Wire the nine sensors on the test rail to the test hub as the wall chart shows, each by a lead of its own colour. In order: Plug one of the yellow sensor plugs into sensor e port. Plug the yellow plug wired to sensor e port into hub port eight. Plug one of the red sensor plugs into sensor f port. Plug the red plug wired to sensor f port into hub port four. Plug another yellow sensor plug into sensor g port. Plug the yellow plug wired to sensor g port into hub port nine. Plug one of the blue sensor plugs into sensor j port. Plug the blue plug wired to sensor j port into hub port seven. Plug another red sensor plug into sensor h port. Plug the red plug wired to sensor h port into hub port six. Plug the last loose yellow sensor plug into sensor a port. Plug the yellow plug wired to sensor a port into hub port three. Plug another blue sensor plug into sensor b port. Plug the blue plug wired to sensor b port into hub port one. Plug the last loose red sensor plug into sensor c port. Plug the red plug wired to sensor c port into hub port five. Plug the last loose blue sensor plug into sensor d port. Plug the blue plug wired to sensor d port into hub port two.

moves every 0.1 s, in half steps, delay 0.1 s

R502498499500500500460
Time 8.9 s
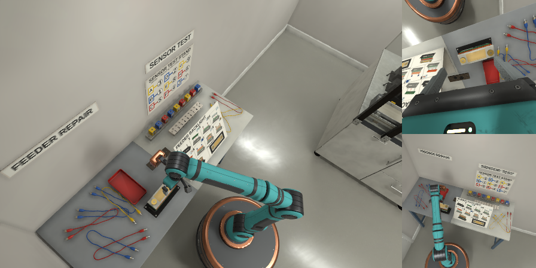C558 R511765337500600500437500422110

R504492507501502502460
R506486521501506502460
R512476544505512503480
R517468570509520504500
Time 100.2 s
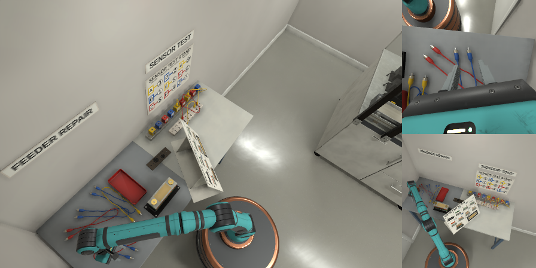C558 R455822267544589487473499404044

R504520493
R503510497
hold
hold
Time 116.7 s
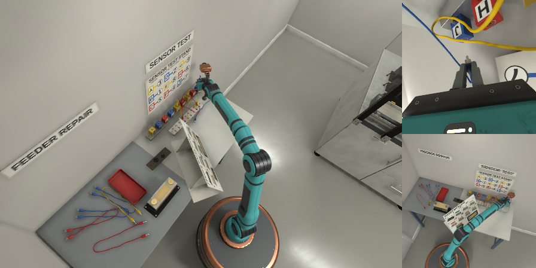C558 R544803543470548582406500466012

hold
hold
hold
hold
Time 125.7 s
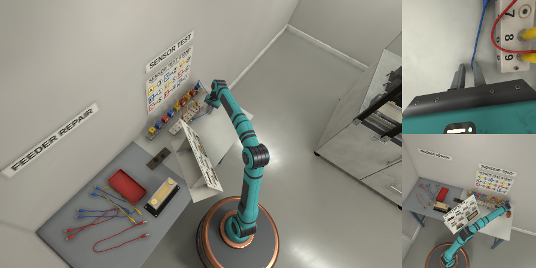C558 R566835495486596475413500550018

R475494438473484514500
R474494443475486513509
R476494449480486510500
R477494454485490506500
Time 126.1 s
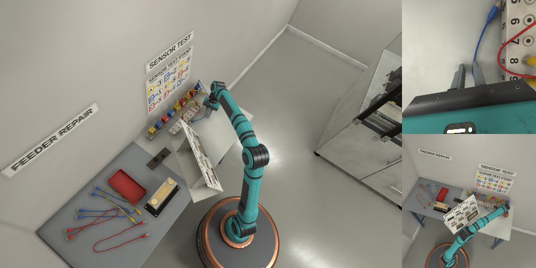C558 R562835487482591463410500544018

R482496463491492505500
R484496473494494502500
hold
hold
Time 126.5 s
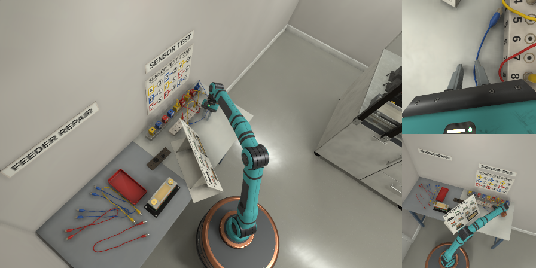C558 R559835481481588456408500539027

R498498494
hold
hold
hold
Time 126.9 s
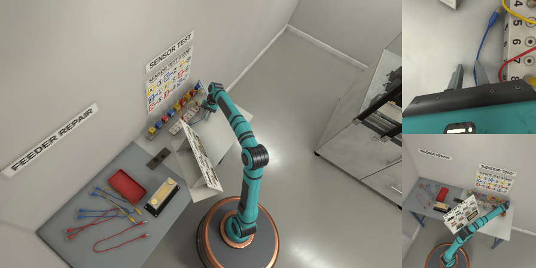C558 R559835481482587455408500538027

hold
hold
hold
hold
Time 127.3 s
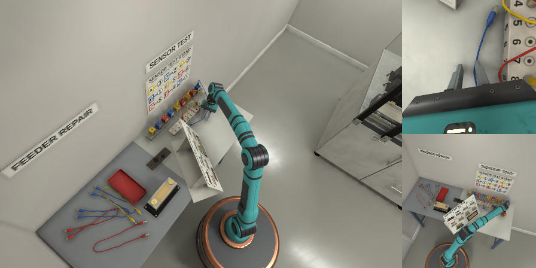C558 R559835481482587455408500538027

hold
hold
hold
hold
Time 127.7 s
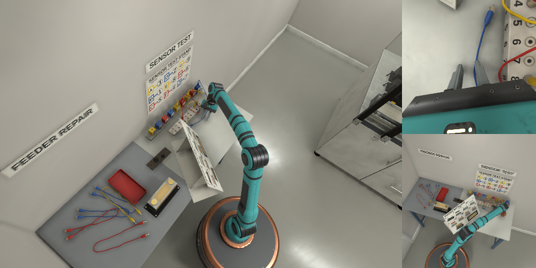C558 R559835481482587455408500538027

hold
hold
hold
hold
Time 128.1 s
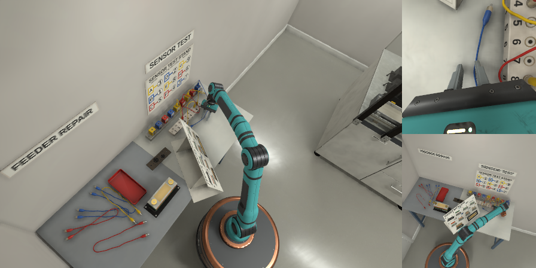C558 R559835481482587455408500538027

R483498484500516500500
R467498471500530500500
R452498461500544500500
R445496457501548502500
R443498457501552502500
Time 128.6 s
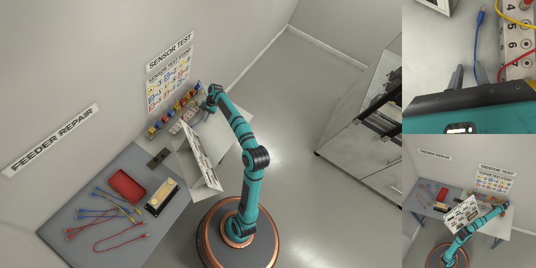C558 R556835479478587457411500546027

R443496457501552502500
R443498457500552500500
R447496458500550500500
R461498469500536500500
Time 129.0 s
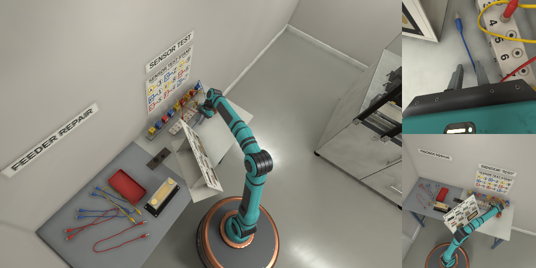C558 R546835472466587465428500570027

R476496480
hold
hold
hold
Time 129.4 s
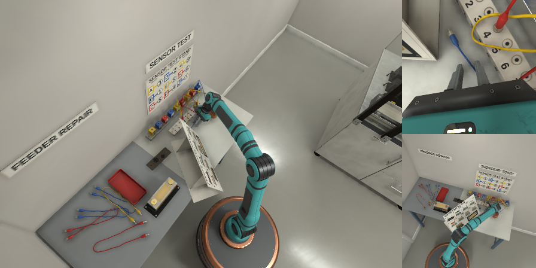C558 R541835468461587471440500580027

hold
R492496494502496499500
R485496490502492499500
R476496480500484500500
R473498470500480500500
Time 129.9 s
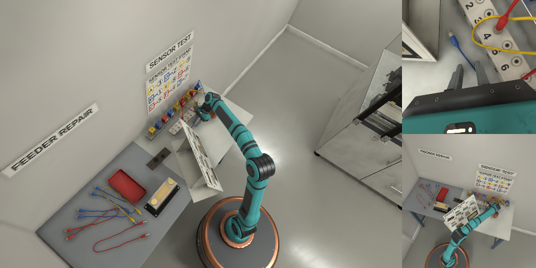C558 R541835468461587471439500579027

R473498460500478500500
R475498453500478500500
R476496450500480500500
R479496452500484500500
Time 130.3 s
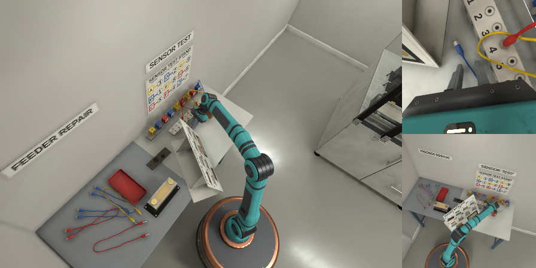C558 R536835463465587467431500573027

R481496462
R486498473500494500500
R491498484
hold
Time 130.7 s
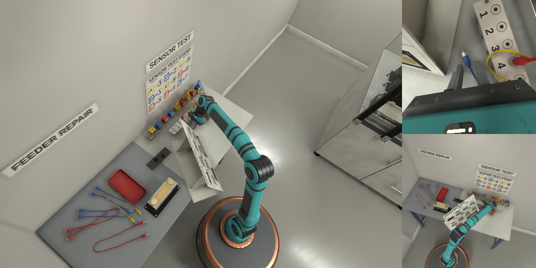C558 R533835457467588464426500568027

hold
hold
hold
R498496494
R496496493500498500500
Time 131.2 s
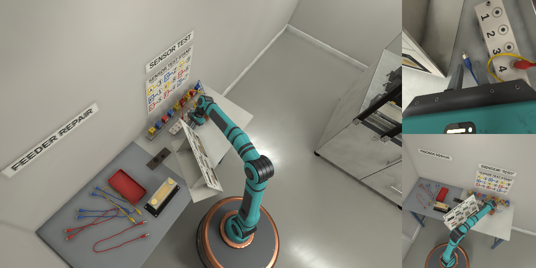C558 R533835456468587464426500567027

R495496489500496500500
R494498487500494500500
R492500488500494500500
R492500488500494500500
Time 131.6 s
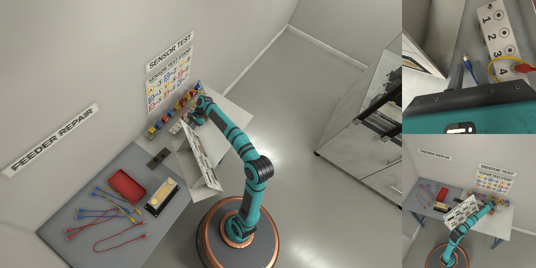C558 R532835455468587463425500566027

R495500489
R497500490
R498498492
R498498494500498500473
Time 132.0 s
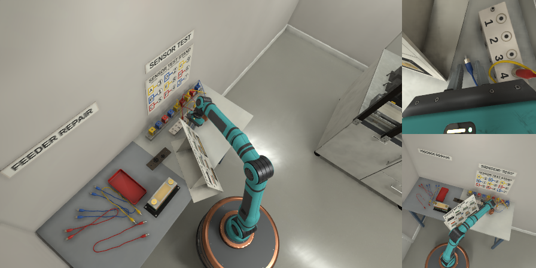C558 R531835454469587463423500564027

hold
hold
hold
R501496498
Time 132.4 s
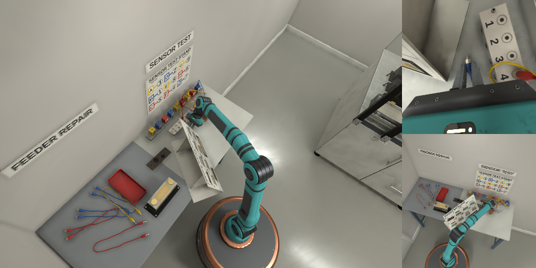C558 R531835454469587462423500564013

R502484501505500503500
R504466507508500506500
R504450515517494516500
R506440521525486524500
R505442526536476534500
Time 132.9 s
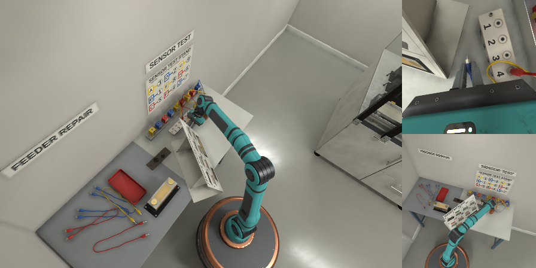C558 R531832455467588465423496563013

R503446528542470540500
R504452530549466543500
R503458534553464544500
R504460536557464541500
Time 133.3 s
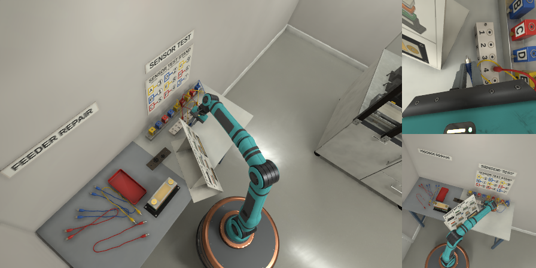C558 R532823460453586478418467546013

R505462540560466538500
R507464542561466535500
R508464544565468532500
R508466544567468527500
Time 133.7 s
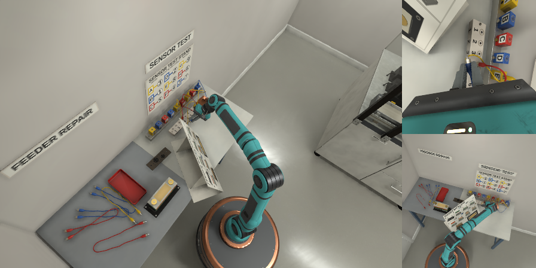C558 R533818466440579493421441516013

R508466545571470524500
R508464545572472520500
R508462545573474516500
R510464545573476511500
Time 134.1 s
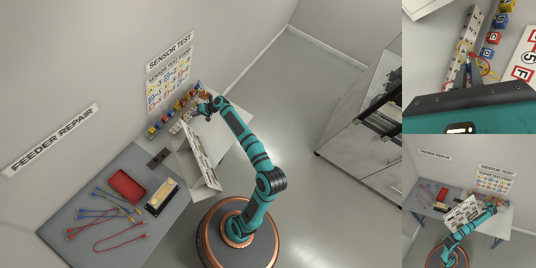C558 R534813473430571510429432480013

R511464547576478506500
R512462546578480504500
R512462546579480500500
R513466548577482494500
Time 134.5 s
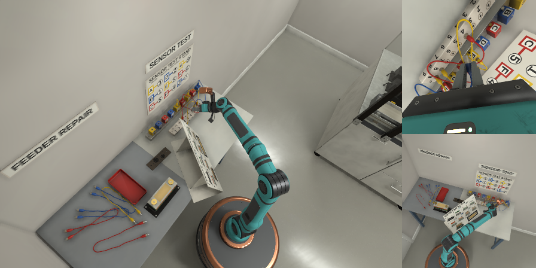C558 R535808481425561527436444447013

R512468551578484489500
R505482550575486486500
R498500548570488481500
R490526540559490480500
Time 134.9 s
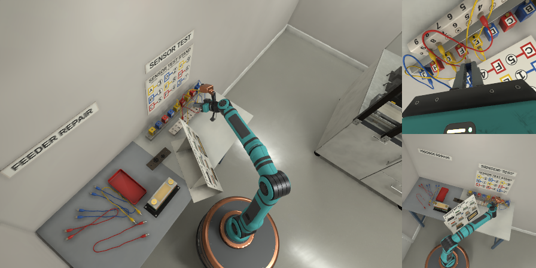C558 R537804488425551542440474425013

R484548533546492479500
R485554523529494484500
R489550513513496488500
R495534505
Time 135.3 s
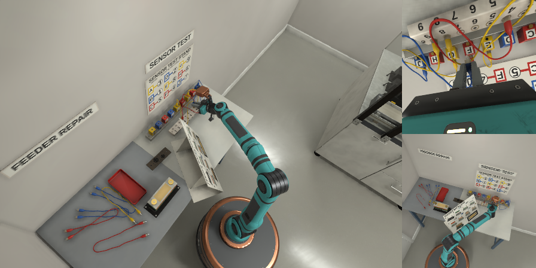C558 R535811494428547551442498419013

hold
R499506498
hold
hold
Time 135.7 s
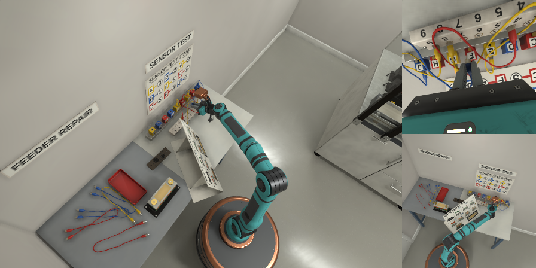C558 R534814494429549551442500418013

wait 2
R499508498
R499520498
R498532499
R499536498
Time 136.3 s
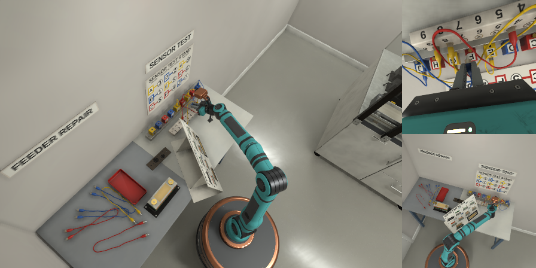C558 R534815494429549550442500418013

R499534496
R501528496
R499522496
R499518498
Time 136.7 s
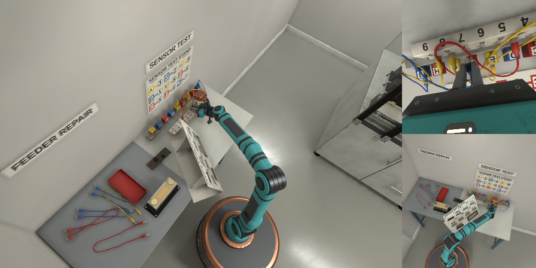C558 R534821495429548551442500418013

R499516498
R501514498
R501514498
R501518498
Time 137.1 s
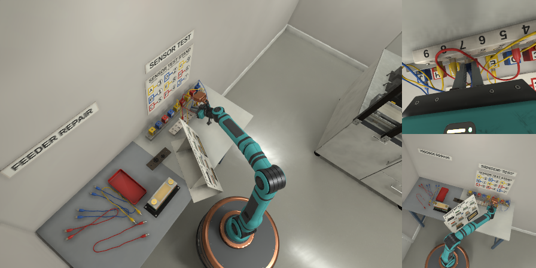C558 R534824495429548551442500418013

R499520498
R499520498
R499518498
hold
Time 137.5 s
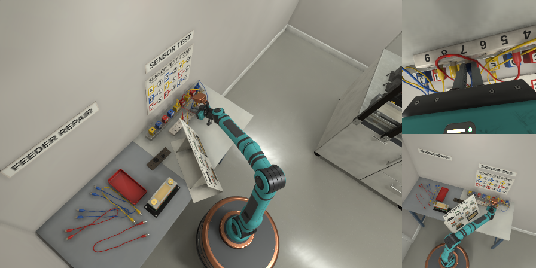C558 R534826494428548551442500418013

hold
hold
R499504498497500497515
R501498498497500497508
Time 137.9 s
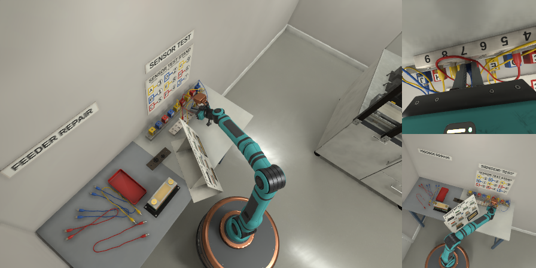C558 R534826494428547551442500418013

R507490494
R515476488
R523468479502500499500
R529462476504502501500
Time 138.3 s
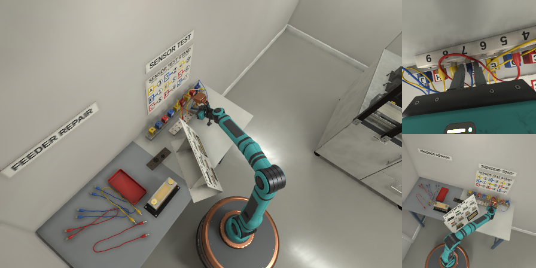C558 R535826494429549550442500418021

R532440466507502502500
R534418456510502506500
R523388438513502509500
R508368423511502511523
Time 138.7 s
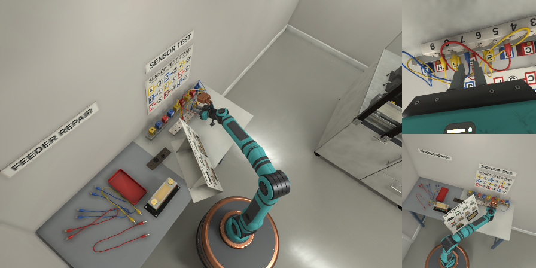C558 R540817489428546553441502419021

R492354409507500517500
R479350398499500521500
R470354388492496525500
R463362377486492525500
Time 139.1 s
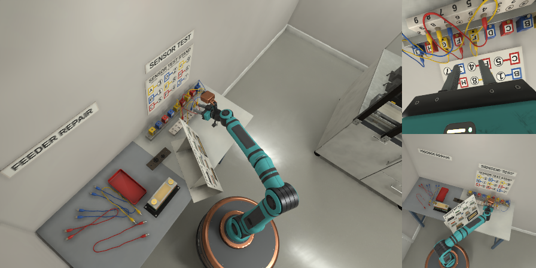C558 R539796476425538554441499419044

R456372367480486520500
R452382360479480514500
R445394351477474506500
R442404346475470500500
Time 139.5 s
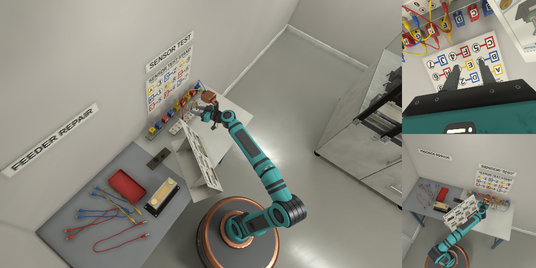C558 R532777457418535546447486416044

R440420338474468495500
R436432333474466488500
R435444329473466483500
R434454325471466479500
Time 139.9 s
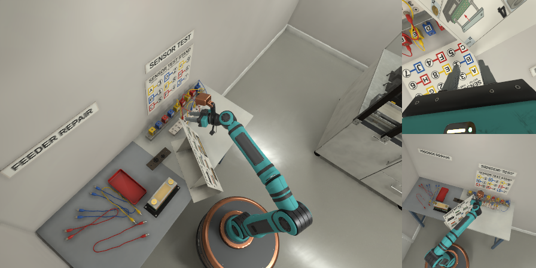C558 R524766436414540530458477412044

R432468326470468473500
R432478324471470469500
R432488324472472464500
R434496323473472460500
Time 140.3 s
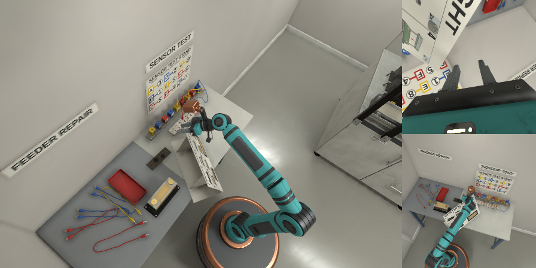C558 R513761411416554509469468410044

R434506323478472456500
R434514325484470455500
R433524328493466452500
R434532331502460452500
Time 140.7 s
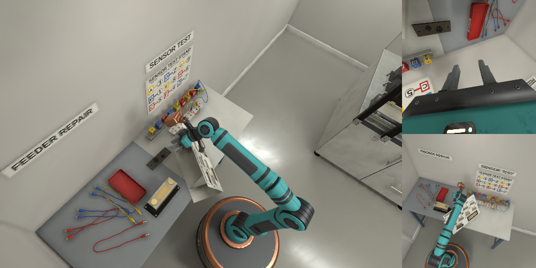C558 R501761382432572489475463411044

R434540333511454449500
R435548337516448450500
R436558341519446449500
R438566347521448449500
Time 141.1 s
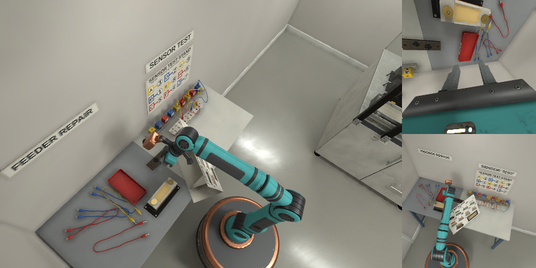C558 R491768357456588481488473405044

R440576353525450446500
R439584359527454445500
R441594365528456443500
R443602372530460442500
